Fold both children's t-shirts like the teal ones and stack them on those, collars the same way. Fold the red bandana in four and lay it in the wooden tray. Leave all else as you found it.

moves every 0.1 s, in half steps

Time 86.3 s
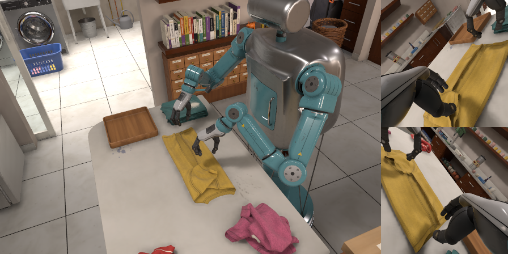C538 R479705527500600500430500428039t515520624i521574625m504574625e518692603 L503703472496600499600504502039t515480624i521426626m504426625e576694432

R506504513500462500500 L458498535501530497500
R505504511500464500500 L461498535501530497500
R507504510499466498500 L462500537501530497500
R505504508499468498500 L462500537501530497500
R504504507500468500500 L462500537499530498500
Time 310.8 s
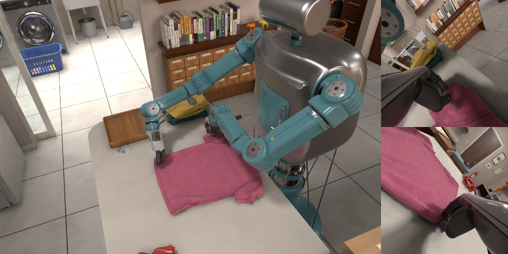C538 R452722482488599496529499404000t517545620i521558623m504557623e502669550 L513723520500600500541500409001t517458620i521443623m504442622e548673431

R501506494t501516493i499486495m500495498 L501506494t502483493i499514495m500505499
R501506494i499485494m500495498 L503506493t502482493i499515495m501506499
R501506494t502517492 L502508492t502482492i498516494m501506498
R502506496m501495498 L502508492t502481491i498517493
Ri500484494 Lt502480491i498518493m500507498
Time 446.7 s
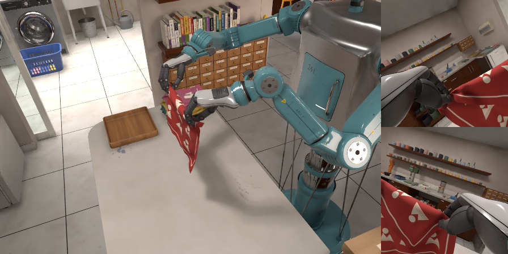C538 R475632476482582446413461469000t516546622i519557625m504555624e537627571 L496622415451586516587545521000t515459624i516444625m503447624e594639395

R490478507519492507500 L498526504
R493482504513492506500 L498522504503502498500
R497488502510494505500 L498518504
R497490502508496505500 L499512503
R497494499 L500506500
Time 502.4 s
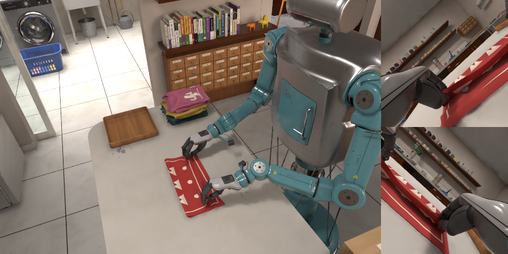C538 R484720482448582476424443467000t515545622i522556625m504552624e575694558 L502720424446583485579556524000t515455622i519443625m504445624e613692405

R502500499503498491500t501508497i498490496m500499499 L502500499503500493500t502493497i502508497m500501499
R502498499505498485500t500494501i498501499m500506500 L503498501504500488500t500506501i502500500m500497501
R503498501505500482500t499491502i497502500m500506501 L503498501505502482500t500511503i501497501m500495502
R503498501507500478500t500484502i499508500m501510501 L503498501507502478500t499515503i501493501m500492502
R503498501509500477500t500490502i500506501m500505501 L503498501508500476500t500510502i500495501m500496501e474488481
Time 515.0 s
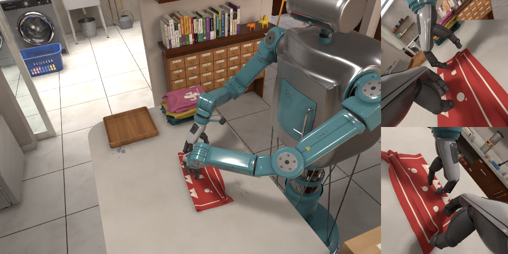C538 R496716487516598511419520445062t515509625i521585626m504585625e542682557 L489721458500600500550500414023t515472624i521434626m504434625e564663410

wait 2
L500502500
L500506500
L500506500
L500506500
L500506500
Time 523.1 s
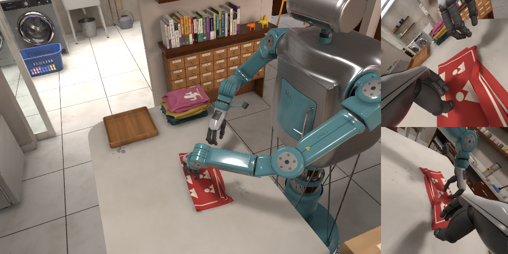C538 R517709495503600504435505424028t515526624i521568626m504570625e553678578 L489722458500600501550501414024t515473624i521435625m504434625e564663410

R488498496498492501500m500496500 L501496497t501492498i500506498m500502499
R484498494497490502500t500504499i500496499m500499500 L501490497t501492498m500503499
R480498491497488502500t501510498i500493498m500497499 L502482496500498500500t500502501i500497501m500499501
R479498490497486502500t500499500i500501500m500498500 L504480495500494500500t499507502i500493502m500497501
R474498486497484502500t500497501i500503501 L505480492500492500500
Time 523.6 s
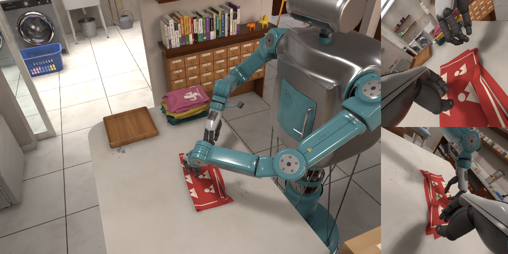C538 R512708493501600501443502418018t515532623i521563625m504566625e550677578 L490718457500600500552500415022t515472624i521434626m504434625e565663408

R471498485497482502500m500500501 L506480491500492500500i500497500m500498500
R467498483497480502500 L507480488500490500500t500503500i500497500m500497500
R468500480498478501500 L507484486499488498500t500501500i500499500m500499500
R469500478500478500500 L512488482499484498500t500503500i500497500m500496500
R470500472500476500500 L517490475499480498500t500502500i500499500m500498500
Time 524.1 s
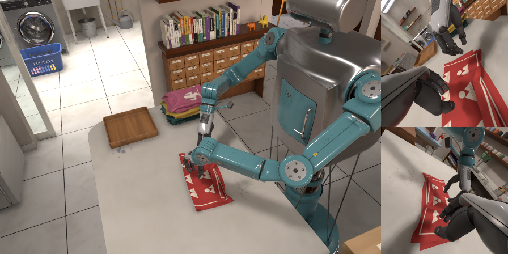C538 R504708487500600500460500408023t515528624i521566626m504566625e543675574 L492714453500600499562499422030t515475624i521431626m504430625e568664402

R471502466500474500500 L521490467499476498500t500504500i500496500m500496500
R470502462498474501500 L527490461497470499500t500502500i500499500m500499500
R470502458498474501500 L531492456496466498500t500504500i500496500m500496500
R472504454500474500500 L532492453498464497500t500502500i500499500m500499500
R474504453500476500500 L533492452498462497500t500505500i500495500m500496500
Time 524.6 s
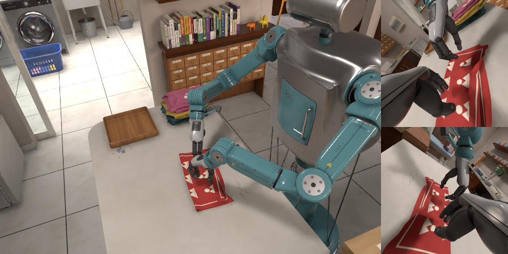C538 R496709476500600500483500401023t515528624i521566626m504566625e534673563 L500712442503600498582497443038t515479624i521427626m504427625e577667391

R477504453500476500500 L534494454498462497500t500502500i500499500m500499500
R480504455500478500500 L530494459498462497500t501505500i500495500m500495500
R483506456500480500500 L528496463498464494500t501501500i500499500m500499500
R486506461498482501500 L524498470498468494500t500505500i500495500m500495500
R489506464498486501500 L519500478498472494500t500501500i500499500m500499500
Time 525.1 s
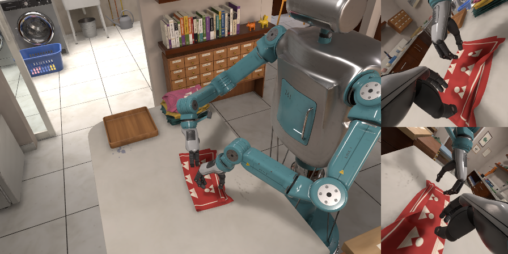C538 R492710465501600500502500400023t515528624i521566626m504566625e527671549 L508710432507600498596493472048t515484624i521422626m504422626e586670385

R491508468501488502500 L515502486498474494500t500505500i500495500m501495500
R492510469501490502500 L512504490499476496500t500501500i500499500m501499500
R493512471500490500500 L512504492499478496500t500505500i500495500m500496500e503502501
R494514473500490500500 L511506491498478494500t500502500i500499500m500499500
R494514473498490501500 L511508491498480494500t500505500i500495500m500495500
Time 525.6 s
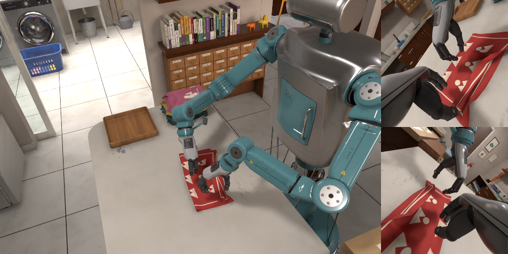C538 R490713457500600500511500401023t515528624i521566626m504566625e525669539 L511712430512599499599488493056t515489624i521418626m504418626e587671385

R497518473498492501500 L510510493498480494500
R498518475500494500500 L509512496499482496500
R499520477500494500500 L507512496499482496500
R500518478500494500500 L507512496501484494500
R501518480 L505512497500488493500
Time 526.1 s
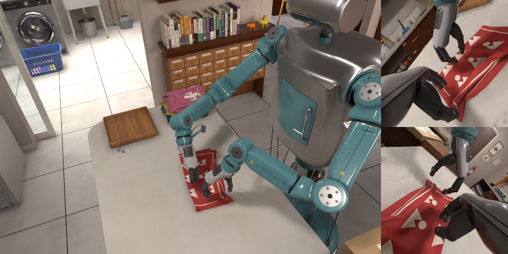C538 R490718451501600500517500402023t515528624i521566626m504566625e525668531 L514715428517599502598483509062t515492624i521414626m504414626e588673387

R500514486 L503512498499490496500
R502512489 L502510499499492496500
R502510492 L503508501501494497500
R503508493 L501504502
L500504500500498500500
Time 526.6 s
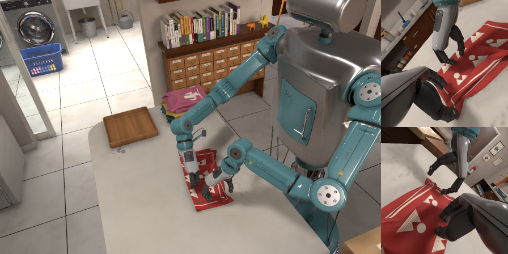C538 R490721449500600500517500402023t515528624i521566626m504566625e526669528 L514717428519598503597480514062t515492624i521414626m504414626e588674388

R499502498500498500500
R500500500 L500500500
hold
hold
hold
R500504500
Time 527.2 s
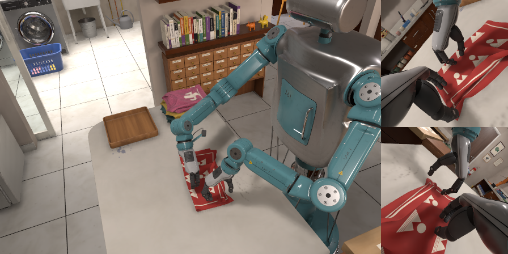C538 R490721449500600500518500402023t515528624i521566626m504566625e526668527 L514717428519598503597480514062t515492624i521414626m504414626e588674388

R500506500
R500506500
R500506500
R500506500
R500506500
hold
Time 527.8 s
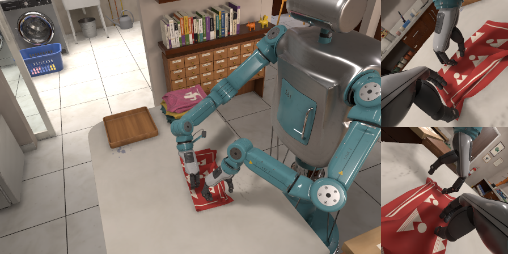C538 R490722448500600500518500402023t515528624i521565626m504565625e526669527 L514717428519598503597480515062t515492624i521414626m504414626e588674388

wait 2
L500502500
L499504503
Rm500501500 L501508504
Ri500501500 L502510506
L503512508
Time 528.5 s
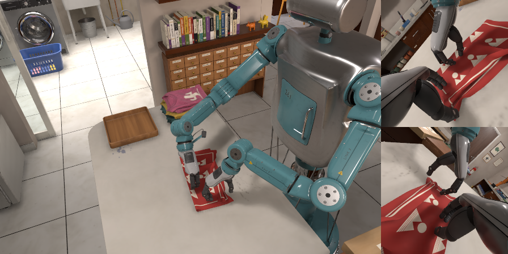C538 R490722448500600500518500402023t515528624i521565625m504566625e526669527 L515718429519598503597480515062t515492624i521414626m504414626e588675389

L505510508
L507508507
L510504505
L512502504
L514502503
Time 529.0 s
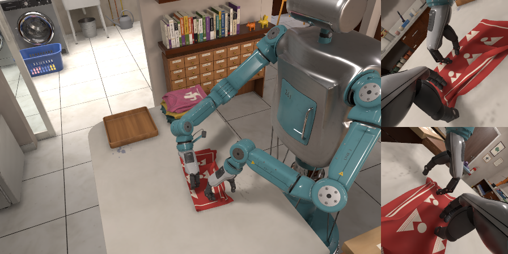C538 R490722448500600500518500402023t515528624i521566625m504566625e526669527 L517720431519598503597480515062t515492624i521414626m504414626e590676389

Rt499500500 L518502502
L521500503
L522500505
L522500505
L521500503
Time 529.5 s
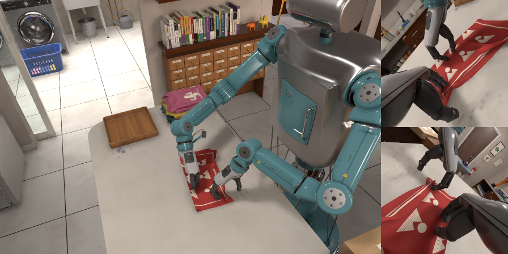C538 R490722448500600500518500402023t515528624i521566625m504566625e526669527 L523720432519598503597481514062t515492624i521414626m504414626e593677388

L520500501
L518502502
L519500504
L518498502
L520500501
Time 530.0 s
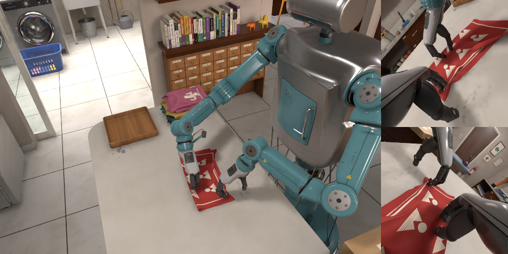C538 R490722448500600500518500402023t515528624i521566625m504566625e526669527 L528719433519598503597481515062t515492624i521414626m504414626e596678387

Rm499501501 L520500501
L520500501
L520498501i500501500
R498508501m500501500 L520500501e508496490
R498506501 L520500501
